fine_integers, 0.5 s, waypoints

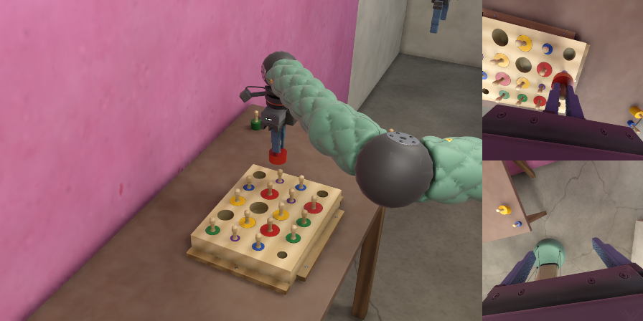R 635 -276 317, 0 0 -100, 14 -99 0, 110. L 783 375 167, 0 0 -100, 13 -99 0, 13. Camera 157 1380 942, 49 -66 -57, -81 -59 -1
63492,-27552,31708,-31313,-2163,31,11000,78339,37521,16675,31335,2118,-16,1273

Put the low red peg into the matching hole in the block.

63496,-27510,31720,-31318,-2174,36,11000,76375,48139,15502,31382,2134,-37,0
